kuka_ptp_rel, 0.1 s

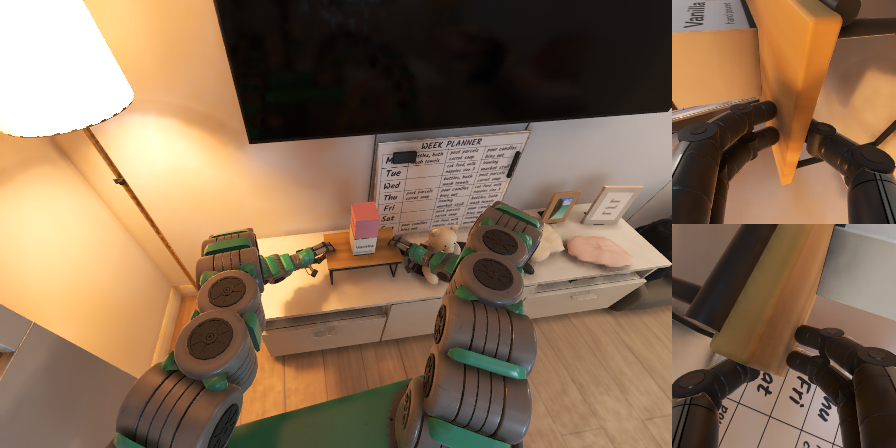R joints 31 31 12 20 -90 -25 -11, 675 -408 135, 81 52 -29, 6 42 91, 12, tips 0 -17 146, 12 16 146, -12 9 146. L joints -33 32 18 17 -78 -24 11, 701 -155 135, 34 -90 -28, 2 30 -95, 11, tips 0 16 146, 12 -13 147, -12 -11 147. Camera 27 -18 1050, 65 -16 -74, -23 -97 0

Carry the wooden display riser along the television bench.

R: PTP_REL {A1 0.15, A2 -0.01, A3 0.03, A4 0.02, A5 -0.20, A6 -0.01, A7 -0.05}
R: GRIP(14.9)
R: SET_thumb({thumb_x 0.0, thumb_y -0.9, thumb_z 0.2})
R: SET_index({index_x 0.0, index_y 1.6, index_z 0.1})
R: SET_middle({middle_x 0.0, middle_y 1.6, middle_z 0.1})
L: PTP_REL {A1 0.09, A2 -0.01, A3 0.07, A4 0.04, A5 -0.17, A6 -0.03, A7 -0.14}
L: GRIP(13.3)
L: SET_thumb({thumb_x 0.0, thumb_y 1.4, thumb_z -0.3})
L: SET_index({index_x 0.0, index_y -1.1, index_z -0.4})
L: SET_middle({middle_x 0.0, middle_y -1.6, middle_z -0.4})
